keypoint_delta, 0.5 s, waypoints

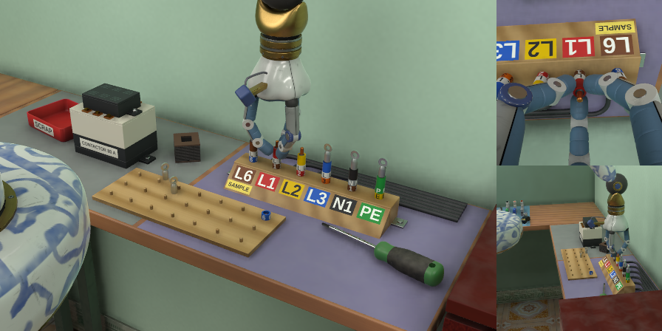R 48 457 892, 0 100 0, -43 0 90, 10, tips 0 -12 146, 11 7 146, -11 7 146. Base. Camera 1243, 0 48 88, 100 -1 0

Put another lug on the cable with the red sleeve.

R487453497509501496493501502t500496500i503502500m498501500 B500500500
